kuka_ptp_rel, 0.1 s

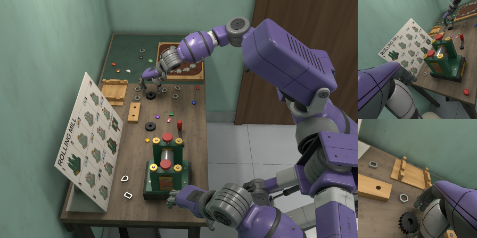R joints 129 59 -114 81 63 -48 61, 636 -403 45, 0 0 -100, 92 -38 -1, 55, tips 15 12 124, 24 82 125, 6 82 125, -10 40 66. L joints 133 84 -72 113 107 -78 -7, 448 310 272, 0 0 -100, -77 64 0, 96, tips 15 12 123, 21 -106 124, 4 -106 125, -13 -107 122. Torso joints 318. Base. Camera 471 720 1095, 2 -67 -74, -100 -3 -1

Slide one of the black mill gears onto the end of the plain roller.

R: PTP_REL {A1 -0.14, A2 0.00, A3 -0.01, A4 -0.10, A5 -0.04, A6 0.15, A7 0.00}
R: GRIP(55.6)
